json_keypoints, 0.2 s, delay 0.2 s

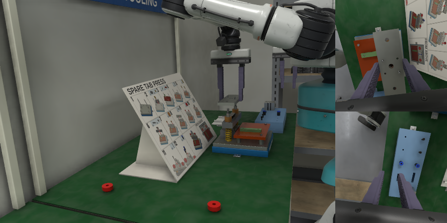R 360 -301 176, 0 0 -100, 91 42 0, 34. L 381 71 181, 0 1 -100, 91 42 0, 56. Base. Camera -244 907 370, 74 -64 -22, -66 -75 -6
{"right": {"points": [360.0, -300.6, 296.4, 335.2, -312.1, 176.5, 384.6, -289.6, 176.4]}, "left": {"points": [381.1, 70.2, 301.3, 415.4, 87.0, 181.4, 346.6, 55.3, 181.2]}, "base": [0.0, 0.0, 0.000]}

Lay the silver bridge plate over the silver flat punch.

{"right": {"points": [359.8, -300.5, 296.6, 335.0, -311.8, 176.7, 384.4, -289.3, 176.6]}, "left": {"points": [387.1, 56.7, 292.5, 417.6, 70.3, 172.6, 357.9, 42.8, 172.3]}}
